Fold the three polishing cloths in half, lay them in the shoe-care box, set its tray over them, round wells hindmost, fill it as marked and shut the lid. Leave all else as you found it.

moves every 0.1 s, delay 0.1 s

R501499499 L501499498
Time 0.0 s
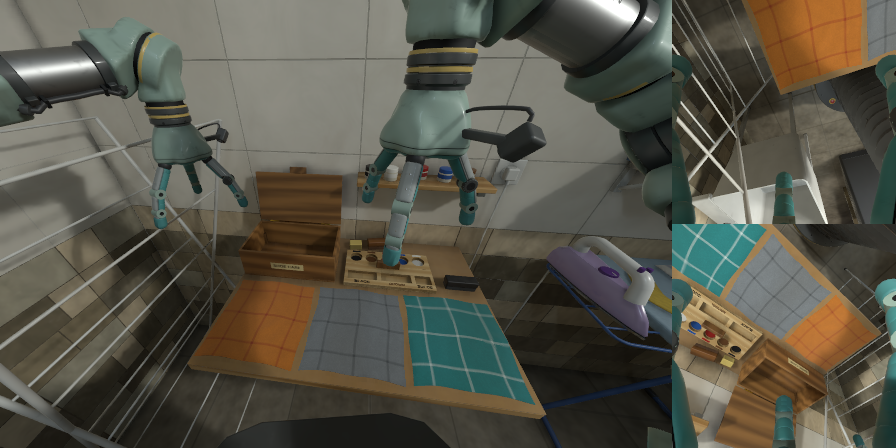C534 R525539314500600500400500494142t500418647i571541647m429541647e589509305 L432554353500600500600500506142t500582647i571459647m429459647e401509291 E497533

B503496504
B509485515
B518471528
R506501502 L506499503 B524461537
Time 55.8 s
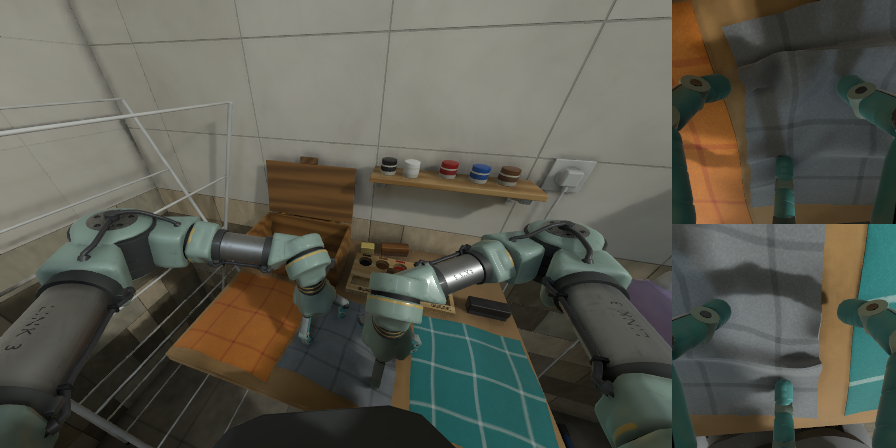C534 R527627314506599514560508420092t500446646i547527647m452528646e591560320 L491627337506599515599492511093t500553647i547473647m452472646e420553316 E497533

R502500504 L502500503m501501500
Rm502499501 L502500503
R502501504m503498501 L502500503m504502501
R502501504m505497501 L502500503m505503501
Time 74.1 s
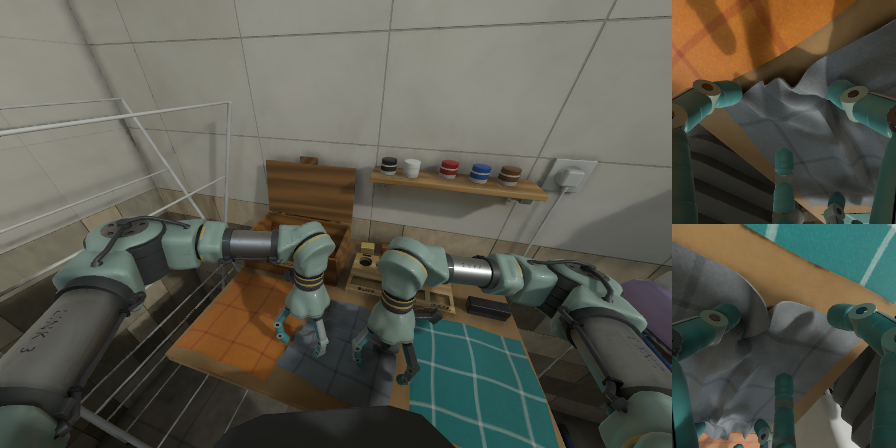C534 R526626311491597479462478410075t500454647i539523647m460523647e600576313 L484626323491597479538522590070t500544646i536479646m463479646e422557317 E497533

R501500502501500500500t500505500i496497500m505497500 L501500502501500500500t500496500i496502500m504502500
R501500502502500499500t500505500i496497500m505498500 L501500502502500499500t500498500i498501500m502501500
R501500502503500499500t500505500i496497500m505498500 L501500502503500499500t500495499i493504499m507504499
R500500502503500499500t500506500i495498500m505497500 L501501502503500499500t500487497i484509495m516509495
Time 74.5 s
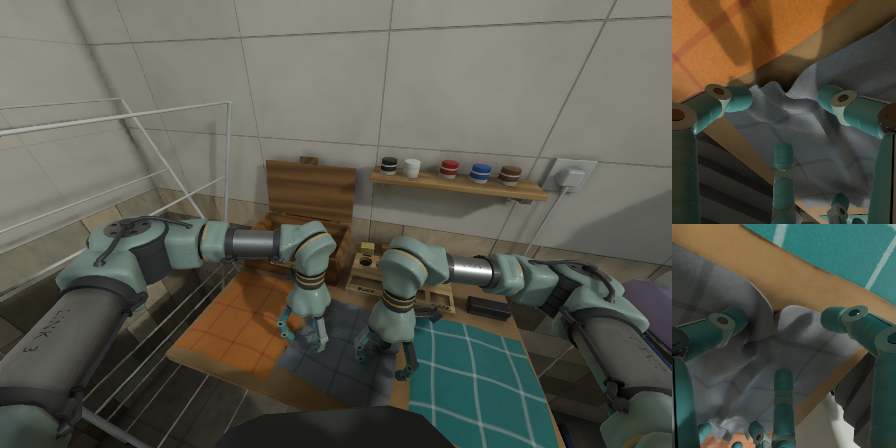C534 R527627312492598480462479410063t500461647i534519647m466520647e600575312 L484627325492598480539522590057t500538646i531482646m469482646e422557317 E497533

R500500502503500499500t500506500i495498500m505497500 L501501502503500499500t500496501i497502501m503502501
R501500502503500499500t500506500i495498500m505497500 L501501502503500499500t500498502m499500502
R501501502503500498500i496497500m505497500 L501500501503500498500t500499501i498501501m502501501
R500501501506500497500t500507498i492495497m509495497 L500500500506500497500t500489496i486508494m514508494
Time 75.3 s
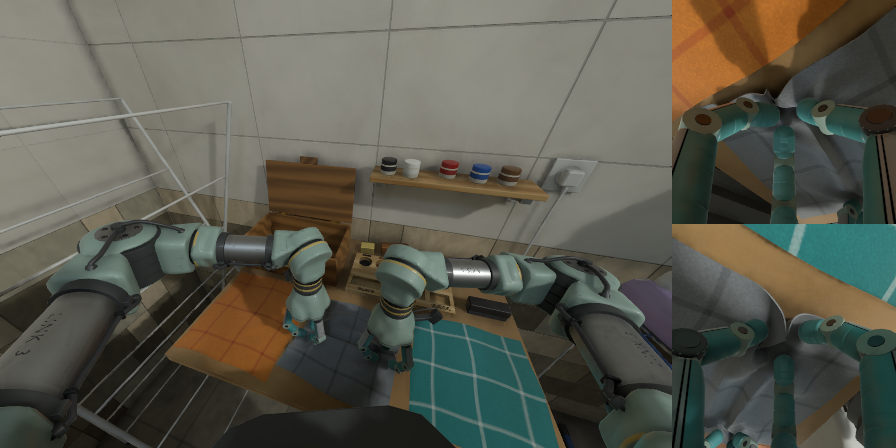C534 R528628314498600494461494408033t500474645i521512645m480512645e598573314 L485628326497600495539506592012t500519643i510494641m490494641e418559315 E497533

Rm497502501 Lt500502502i504498503m496498503
Lt500502502i504498503m496498503
L500499500501500500500
hold
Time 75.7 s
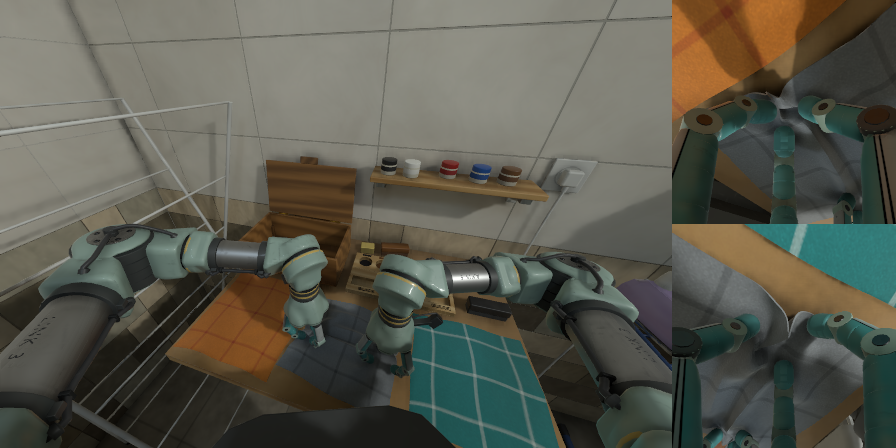C534 R528629314500600499461499408043t500470646i526515647m474515646e597573315 L485629326499600498539502592021t500522645i514492645m485492645e417559315 E497533

hold
Li502499501
Rt500504500i496498500m503498500 Lt500498500i499501500m502501500
Rt500505500m504498500 Lt500490496i489506494m511506494
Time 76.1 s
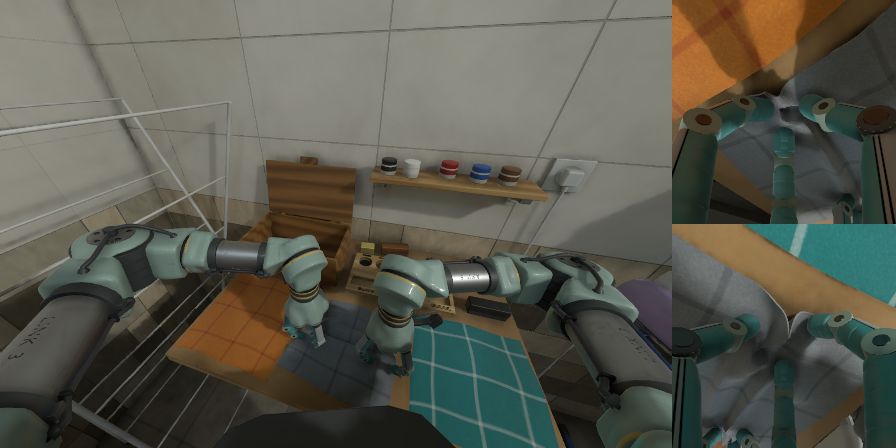C534 R528629314500600499461499408042t500471646i525514647m475514646e597573315 L485629326499600499539501592022t500522646i515491645m484491645e417559315 E497533

R500499500t500505500i496498500 Lt500481491i478513486m522513486
Rt500505500i496497500m504498500 L500499500t500477487i473515480m527515480
R500500500t500505500i496497500m504498500 Lt500484491i479512484m521511484
R500500500t500505500i496497500m504498500 L501500500
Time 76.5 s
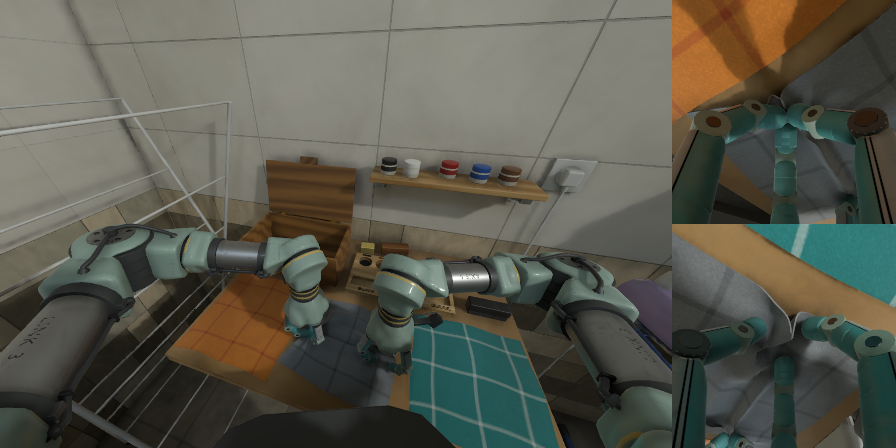C534 R528629314499600499461499408030t500477646i520511647m480512646e598573315 L485629326499600499539501592001t500511641i506497640m493498641e417559315 E497533

R501500500t500505500i495498500m504498500 L500500501t500485492i480511485m521510485
R501499501t500505500i495498500m504498500 L500500501
R500500501t500505500i495497500m504498500 L500500501m522511484
R500500501t500505500i495496499m504498500 L501500501t500484491i479512484
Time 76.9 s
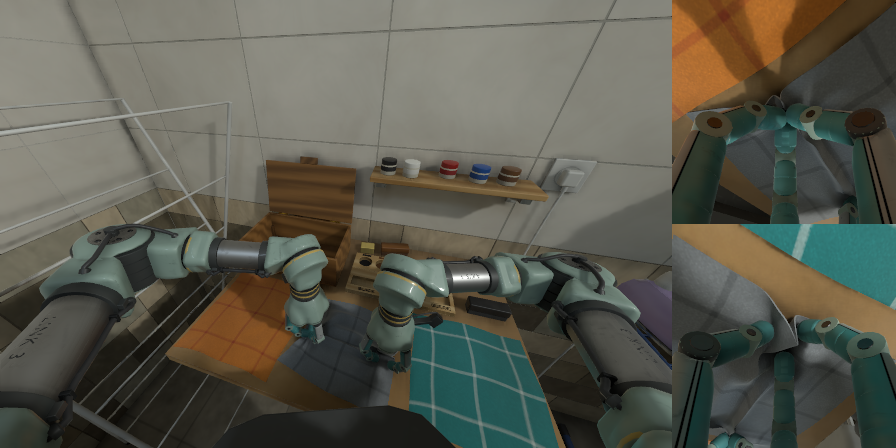C534 R528629315500600499461499408020t500483647i516510647m484510646e598573315 L485629327499600499539501592001t500511642i506497641m493497641e417559315 E497533

R500500501t500505500i499498499m504497500
Rt500505500m504497500 L501500501
R500500501t500505500m504497500 Li478513483m523512483
Rt500505500m504497500 Lt500483490
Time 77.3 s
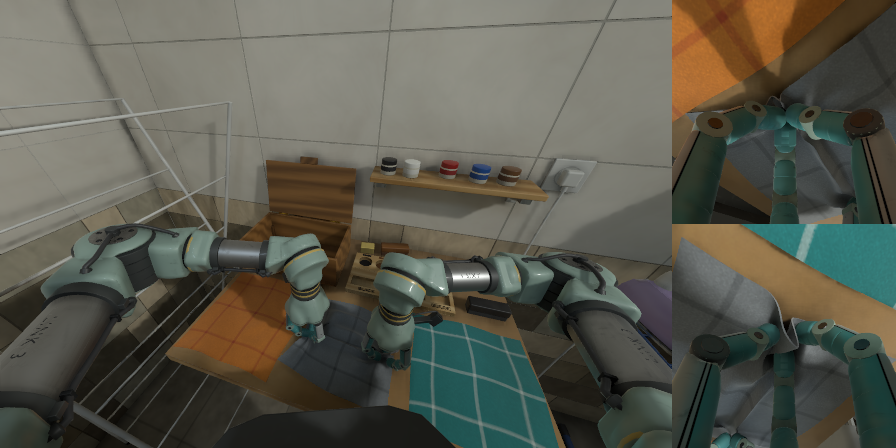C534 R528629315500600499460499408012t500488647i515509646m488507647e598573315 L485629327499600499539501592000t500510643i506496641m493497642e418559316 E497533

Rt500506500m505497500 Lm523512482
Rt500501499
Rm505497499 Lm524512481
Rm506496499
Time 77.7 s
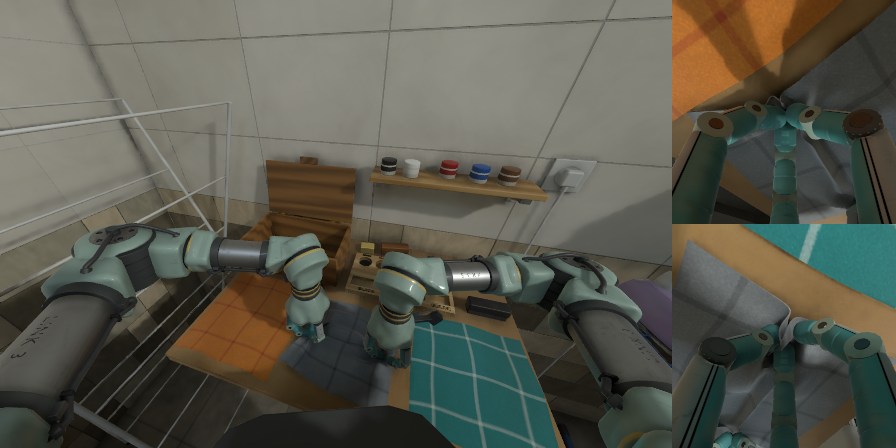C534 R528629316500600500460500408009t500490647i515508646m491505648e598573315 L485629327499600499539501592000t500510643i506496642m493497642e418559316 E497533

hold
Rt500506497i494497497m507496495 Li477513482
Rt500516492i482490490m519489486
Rt500525484i473484480m529483474 Lt500482489
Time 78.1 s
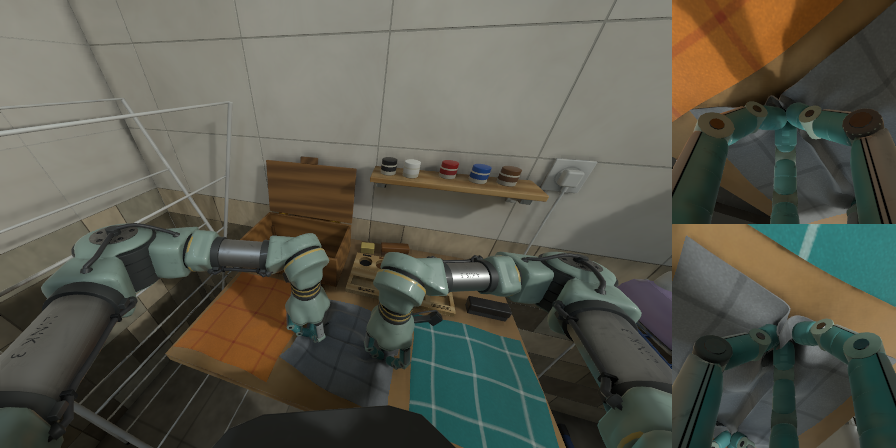C534 R528629315499600500461499408003t500490647i510506644m495505646e598573315 L486629328499600499539501592000t500511643i504496642m493498642e418559316 E497533

Rt500526482i474485479m530481472 Lm524512481
Rt500526483
Ri476485480m529481473 L500500500
R500498498 L500499500
R500497498 L500498500
R500494498 L500495500
R500492499 L500492500
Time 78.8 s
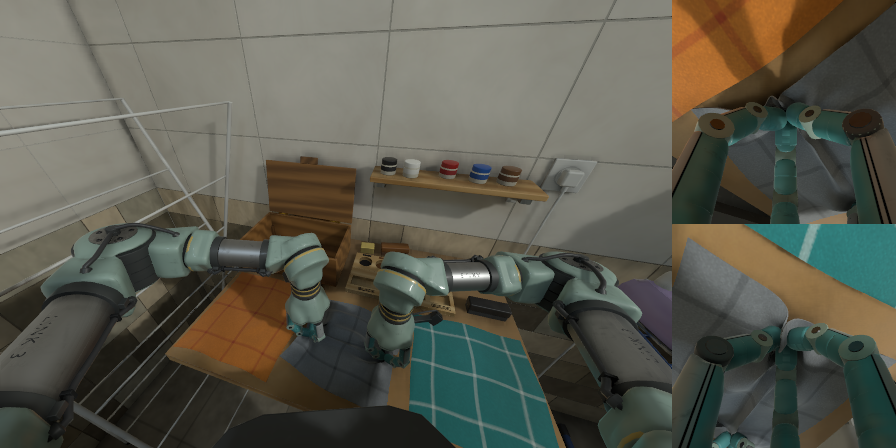C534 R528628315500600499461499408001t500491646i509506643m496505646e598573314 L486628328499600499539501592000t500511643i504496642m493498642e418559315 E497533

R500490499 L500490499
R499489499 L500489499
R499489498 L499489498
R499489499 L499489499
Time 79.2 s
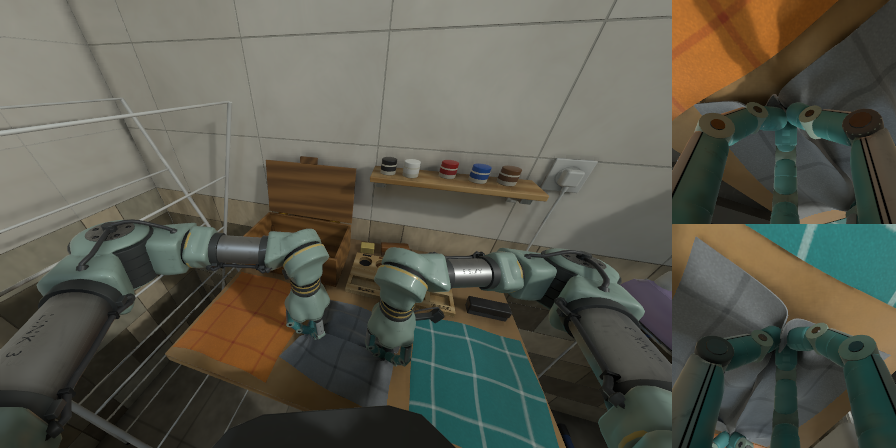C534 R528625315499600499461499408001t500491646i509506643m496505646e598570315 L486625328499600499539501592000t500511643i504496642m493498642e418557315 E497533

R500490499 L499490499
R500491499 L500491499
R500494499
R499496499
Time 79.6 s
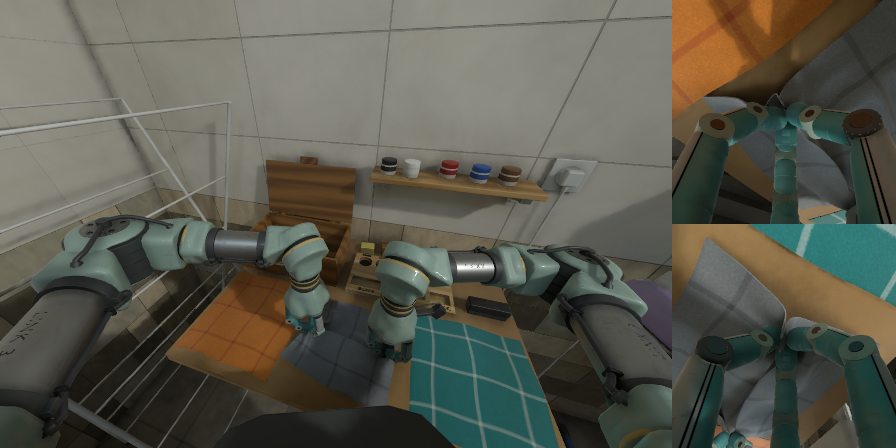C534 R528623315499600499461499408001t500491646i509506643m496505646e598569315 L486622328499600499539501592000t500511643i504496642m493498642e417555315 E497533

hold
hold
hold
R500495499 L499495499
R500491499 L499491499
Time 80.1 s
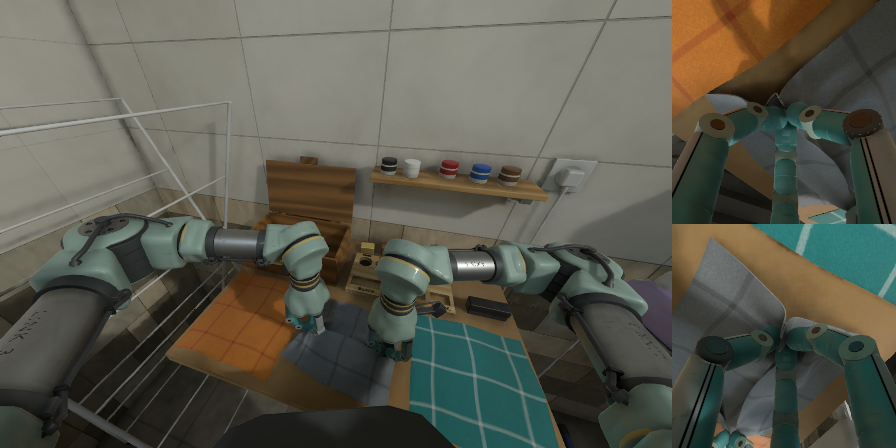C534 R528622315499600499461499408001t500491646i509506643m496505646e598568315 L486622328499600499539501592000t500511643i504496642m493498642e418555315 E497533

R500486500 L500485500
R500481500500499499500 L500481500500499499500
R500477501 L501476501
R500474502 L500474502
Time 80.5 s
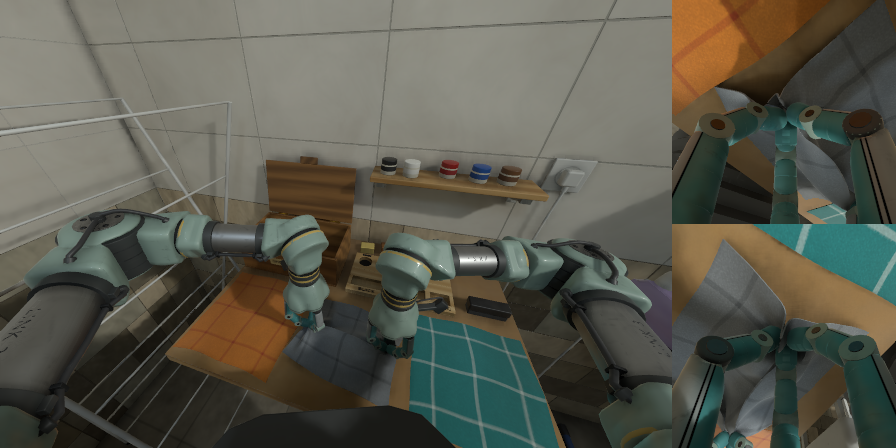C534 R528617315500600499461499408001t500491646i509506643m496505646e597564316 L486617328500600499539501592000t500511643i504496642m493498642e417551315 E497533

R501473504501499500500 L501473504501499500500
R501474505501498500500 L501473505501498500500i478514482
R502475505 L502475506
R502476506500497500500 L502476506500497500500t500481488
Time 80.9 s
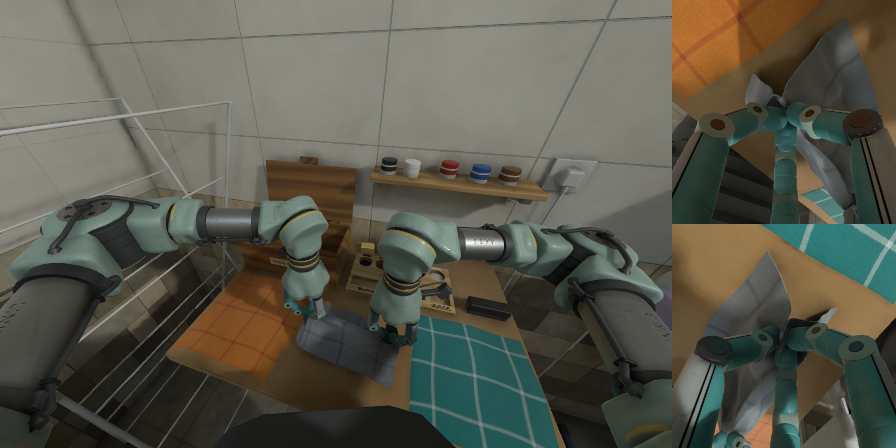C534 R529609317500600500463500407001t500491646i509506643m496505646e598558316 L486608330500600500537500593000t500511643i504496642m493498643e418545314 E497533

R502477509 L502477508
R503477511500497500500 L503477511500497500500m525512481
R504478514500497499500 L504478514500497500500
R505479516500497499500 L505479516500497500500
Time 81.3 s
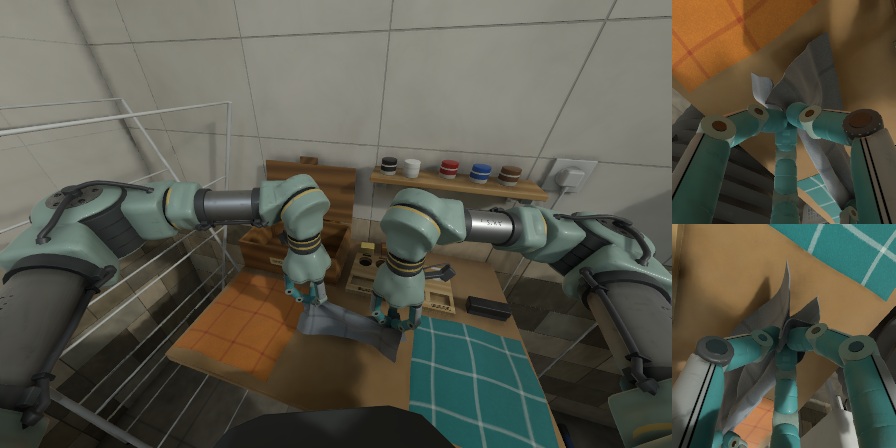C534 R530601321500600500466500406001t500491646i508506643m496505646e598552315 L487601333500600500534500594000t500511644i503496642m493498643e420540314 E497533

R506480518500497500500 L505480518500497500500m525512480
R506481520500497500500 L505481519500497500500
R506482519500497500500 L505483520501497500500
R505485518 L505485518
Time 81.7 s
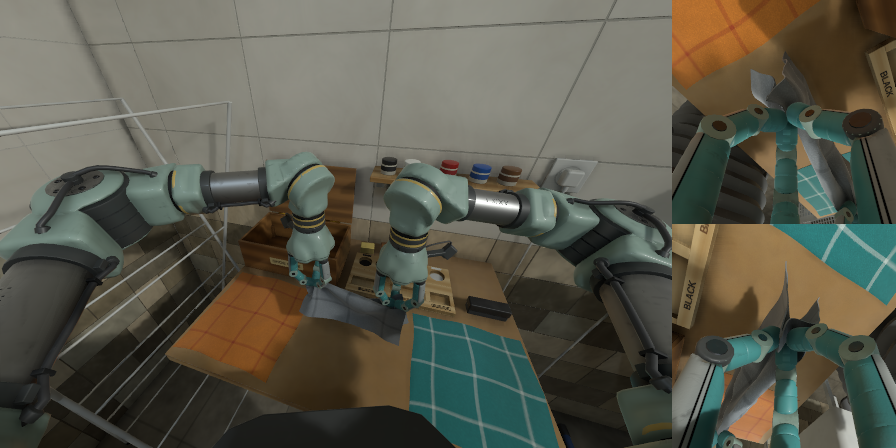C534 R532594327500600500469500405001t500491646i508506643m496505646e599546314 L489594340500600499531501595000t500511644i503496642m493498643e424536314 E497533

R504488514501498500500 L504488515501498500500
R503492511 L502491511
R502495506
L500497502
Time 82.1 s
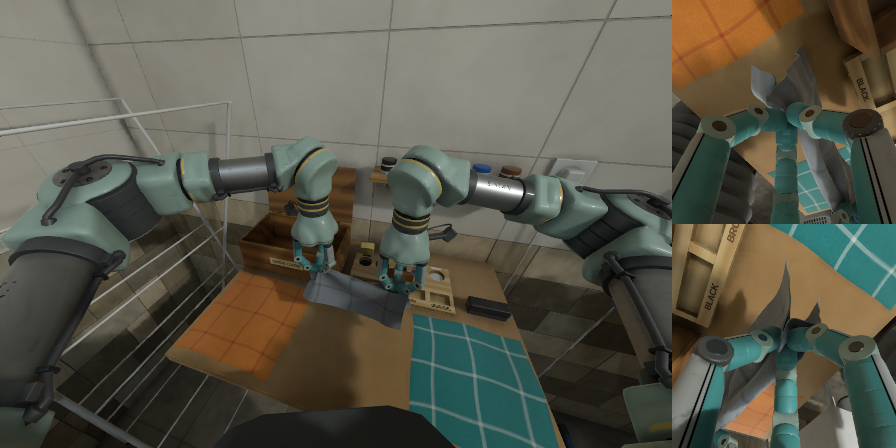C534 R533591332500600500471500404001t500491646i508506643m496505646e599544314 L491591345500600500529500596000t500511644i503496642m493498643e427534315 E497533

hold
hold
hold
hold
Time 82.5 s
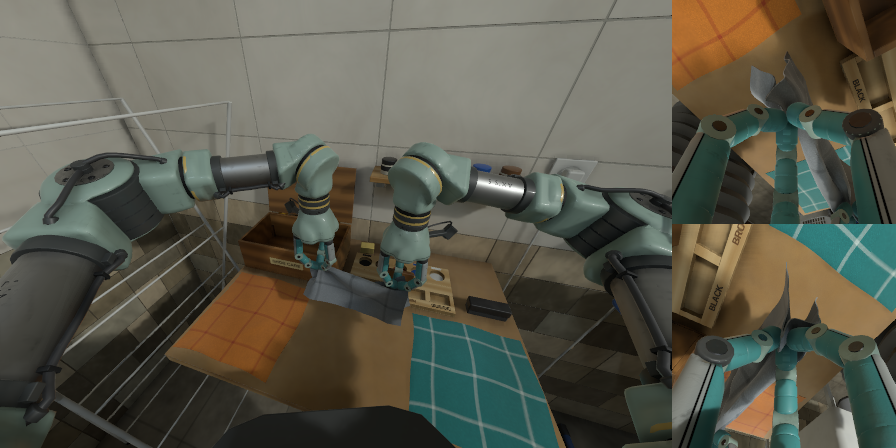C534 R533591333500600500471500404001t500491646i508506643m496505646e600544314 L491590346500600500529500596000t500511644i503496642m493499643e427533315 E497533

hold
hold
hold
hold
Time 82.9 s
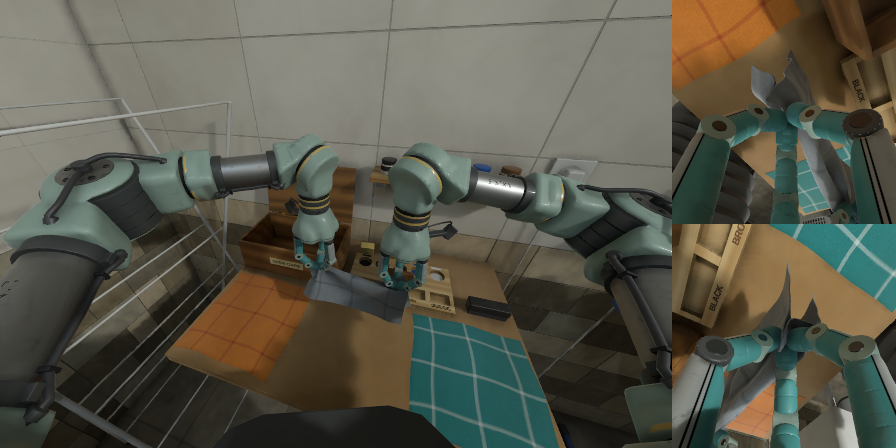C534 R533591333500600500471500404001t500491646i508506643m496505646e600544314 L491591346500600500529500596000t500511644i503496642m493499643e427533315 E497533

hold
hold
hold
hold
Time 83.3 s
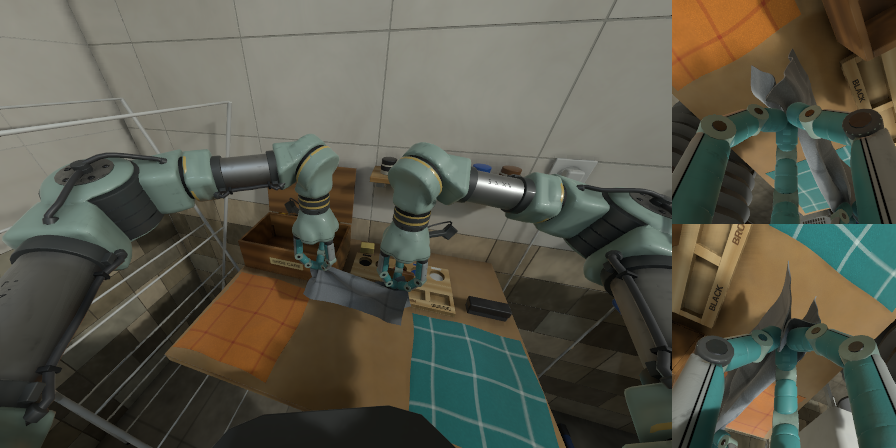C534 R533591333500600500471500404001t500491646i508506643m496505646e600544314 L491591346500600500529500596000t500511644i503496642m493499643e427533315 E497533

hold
hold
hold
hold
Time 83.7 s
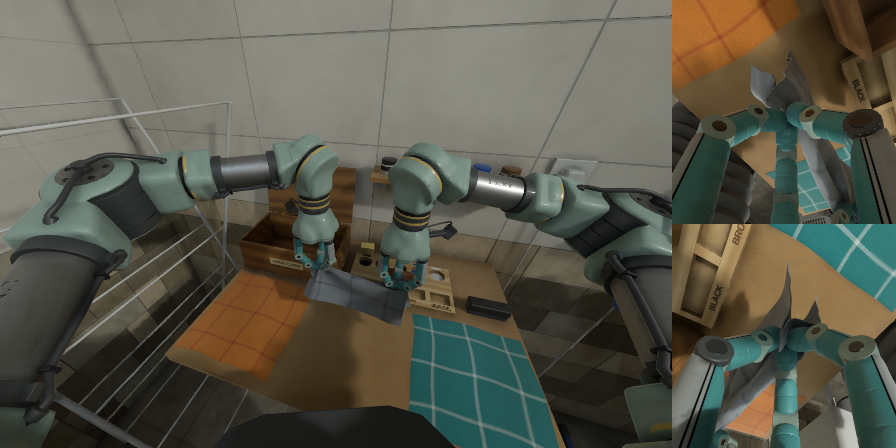C534 R533591333500600500471500404001t500491646i508506643m496505646e600544314 L491591346500600500529500596000t500511644i503496642m493499643e427533315 E497533

hold
hold
hold
hold
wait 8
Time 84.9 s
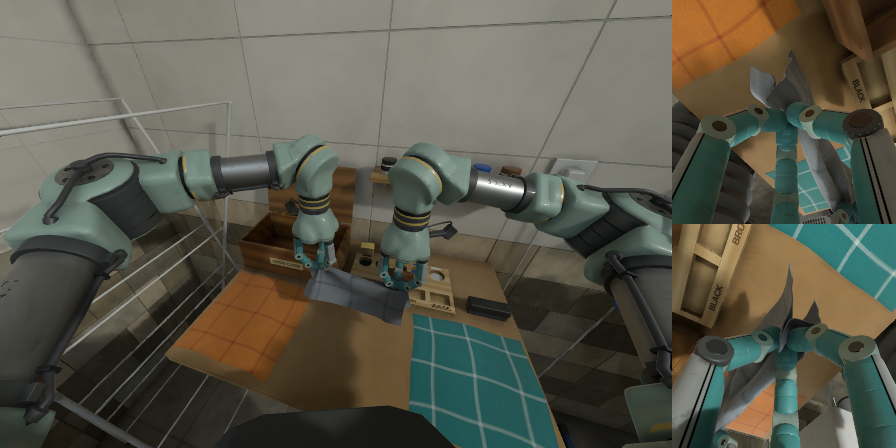C534 R533591333500600500471500404001t500491646i508506643m496505646e600544314 L491591346500600500529500596000t500511644i503496642m493499643e427533315 E497533

hold
hold
hold
hold
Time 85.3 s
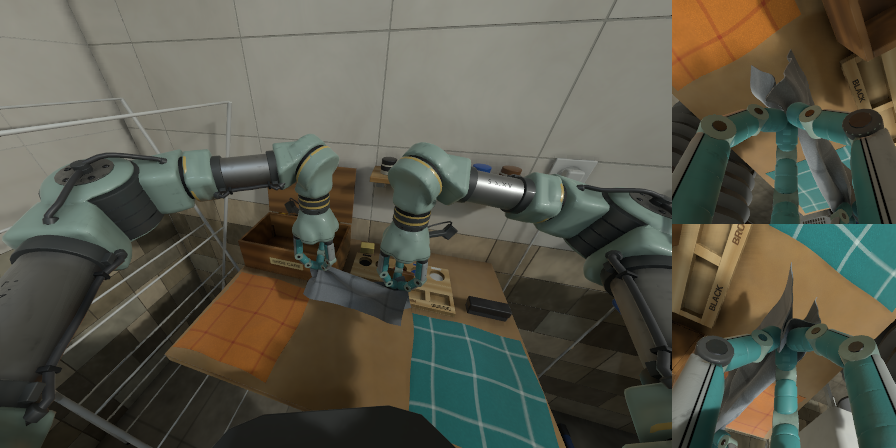C534 R533591333500600500471500404001t500491646i508506643m496505646e600544314 L491591346500600500529500596000t500511644i503496642m493499643e427533315 E497533

hold
hold
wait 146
R499498499
R497498502 L497498502
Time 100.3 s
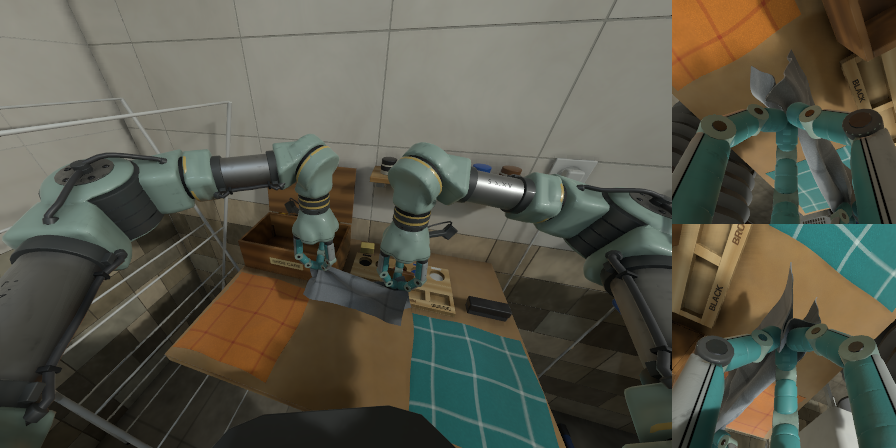C534 R533591333500600500471500404001t500491646i508506643m496505646e600544314 L491591346500600500529500596000t500511644i503496642m493499643e427533315 E497533

R494497505 L494498505
R491497510500500501500 L490497511500500501500
R488496515 L487496515500500502500
R484496519500500502500 L484495519500500503500
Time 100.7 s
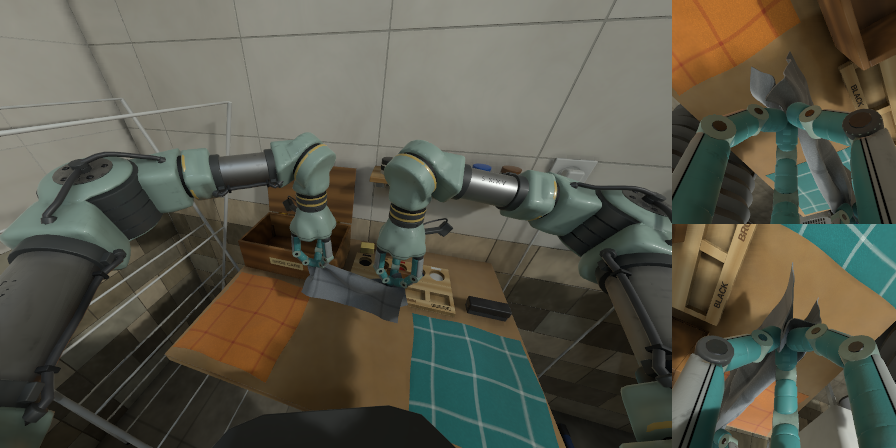C534 R531590336499600500471500404001t500491646i508506643m496505646e597543315 L488590349499600500529500596000t500511644i503496642m493499643e427533314 E497533

R482495521 L482495521500500503500
R480495521500499502500 L480496522500499504500
R479495521501499502500 L479496521500500504500
R478496520501500502500 L478496520500500504500
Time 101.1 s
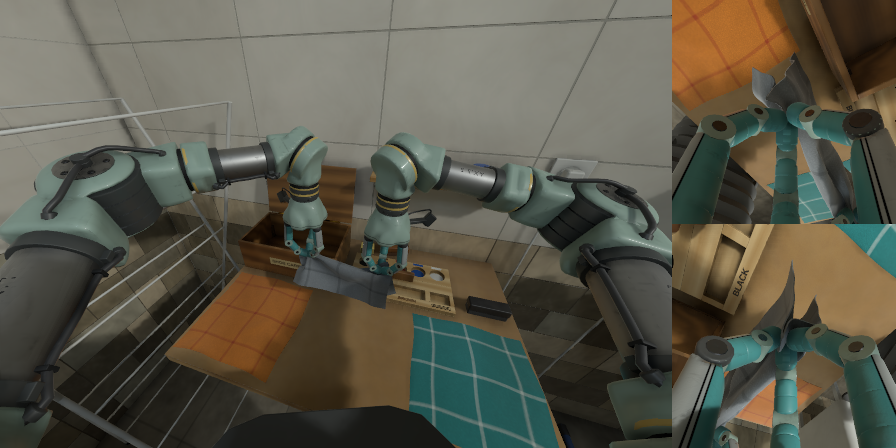C534 R524589344497600500472499404001t500491646i508506643m496505646e590542318 L482589357495600499528502596000t500511644i503496642m493499643e428531314 E497533

R478496519501500502500 L478496519500500503500
R477497517501500503500 L477497517500500503500
R476497515 L476498516501500504500
R474498514501500503500 L474498514501500504500
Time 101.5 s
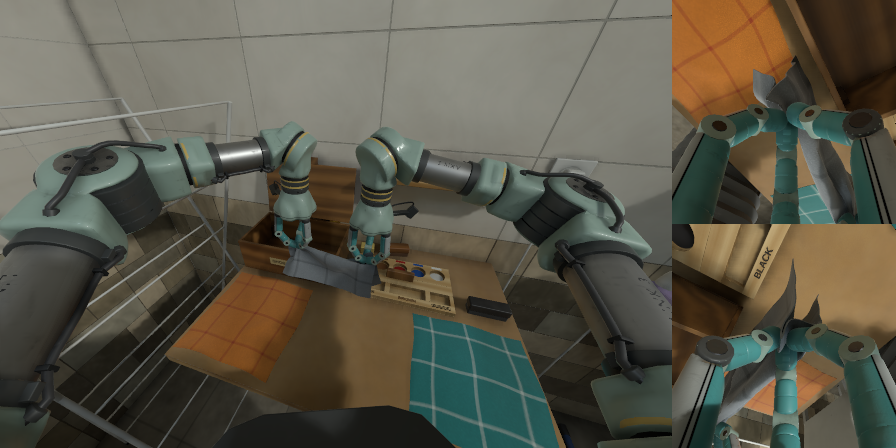C534 R518588350495600500472499404001t500491646i508506643m496505646e584542320 L475588363492600499528503596000t500511644i503496642m493499643e429530314 E497533

R473498513501500503500 L473498513501500505500
R471499512501500503500 L471498512501500505500
R469499511501500503500 L469499511502500505500
R468499511502500503500 L468499511502500504500
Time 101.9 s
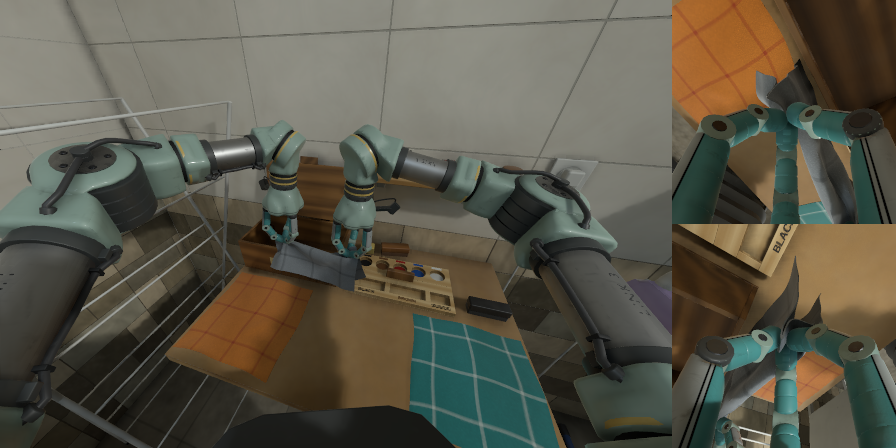C534 R507588355491600501472498404001t500491646i508506643m496505646e573542323 L464588368485599500528504596000t500511644i503496642m493499643e428529313 E497533

R468499510502500503500 L467499510501500504500
R468499510502500503500 L468499510501500505500
R470499510502500503500 L470499510501500505500
R473499510502500503500 L473499510502500505500
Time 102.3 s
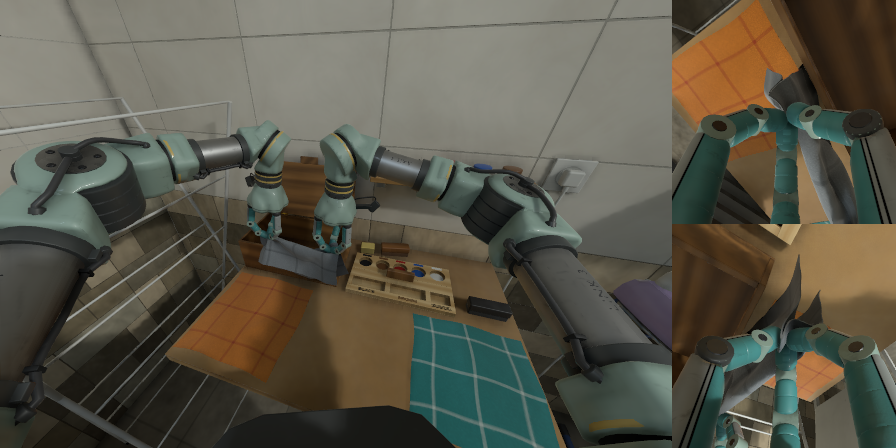C534 R497588359488599503472499404001t500491646i508506643m496505646e566543324 L454588372481598501528504596000t500511644i503496642m493499643e426528312 E497533

R476499510502500503500i477485481 L476499510502500505500
R480499510502500503500 L480499510502500504500
R484500511503500502500 L484500511503500503500
R489504516505500500500 L489504515505500502500
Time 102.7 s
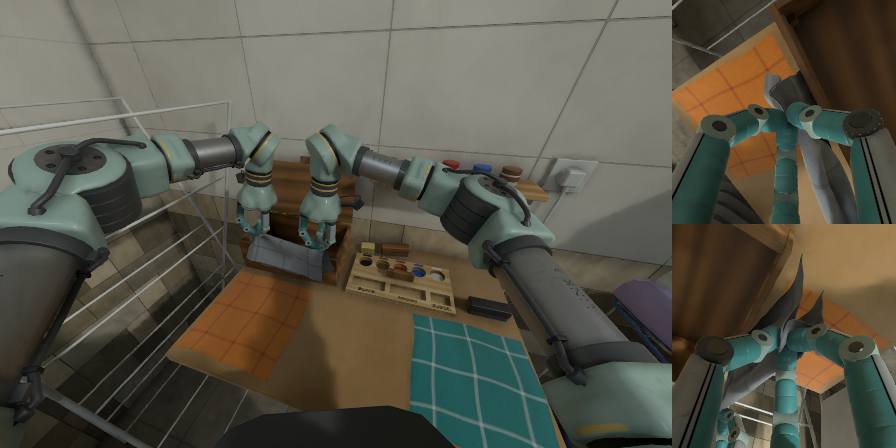C534 R488588364484599505472500404001t500491646i508506643m496505646e556544325 L445588377476597504528503596000t500511644i503496642m493499643e425529312 E497533

R493509521507501499500 L492509520507501500500
R497513525508501498500 L496513525507501499500
R500516526508501498500 L500516527508501499500
R504517525509500496500 L504516525509501498500
